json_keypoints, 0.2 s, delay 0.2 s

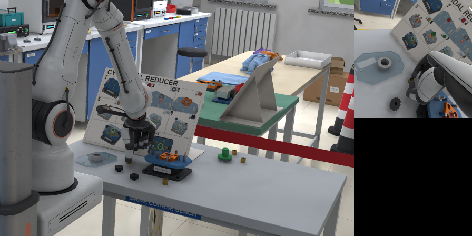R 551 -4 861, 0 0 -100, 94 34 0, 3, tips 25 46 154, 26 78 156, 9 62 100, -14 57 89, -30 56 81. Base. Camera -1169 -852 1565, 89 36 -27, 39 -92 7
{"arm": {"points": [551.5, -4.4, 981.2, 540.6, -8.1, 861.2, 562.0, -0.5, 861.2], "thumb": [24.6, 46.0, 154.3], "index": [26.3, 78.2, 156.4], "middle": [9.2, 61.8, 100.1], "ring": [-14.0, 57.1, 89.2], "little": [-29.7, 55.7, 80.6]}, "base": [0.0, 0.0, 0.000]}

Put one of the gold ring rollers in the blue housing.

{"arm": {"points": [551.3, -11.6, 1019.8, 541.4, -14.4, 899.8, 560.3, -7.8, 899.8], "thumb": [25.1, 52.5, 152.3], "index": [27.3, 71.6, 154.0], "middle": [9.2, 61.9, 94.4], "ring": [-13.9, 58.1, 83.8], "little": [-29.3, 57.2, 76.2]}, "base": [-0.1, 0.1, 0.000]}
